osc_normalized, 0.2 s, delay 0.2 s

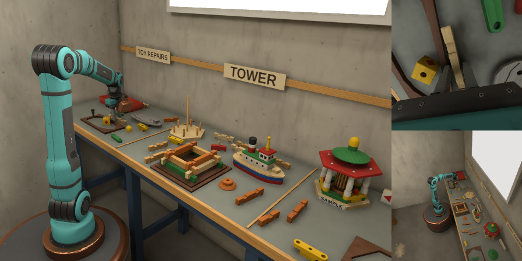R 339 486 25, -1 0 -100, 87 50 -1, 26. Base. Camera 155 -1129 636, 36 85 -40, 93 -38 4

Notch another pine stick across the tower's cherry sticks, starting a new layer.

[0.002, -0.003, 0.002, 0.005, -0.010, 0.000, 1.00, 0.000, 0.000, 0.000]
